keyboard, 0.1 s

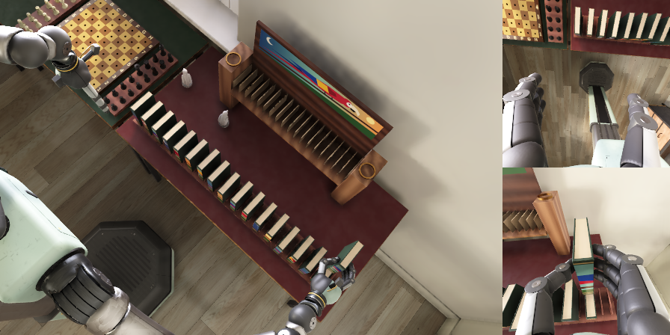R 358 1258 80, 64 42 64, 71 -2 -70, 19, tips 0 -22 144, 23 15 147, 0 15 146, -23 15 146. L -413 1045 551, 0 100 0, 74 0 -67, 126, tips 0 76 145, 23 -74 147, 0 -74 147, -23 -74 147. Base. Camera 1552, 6 95 30, 100 -6 0

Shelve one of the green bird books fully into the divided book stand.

R> a13 r1 w19 x15
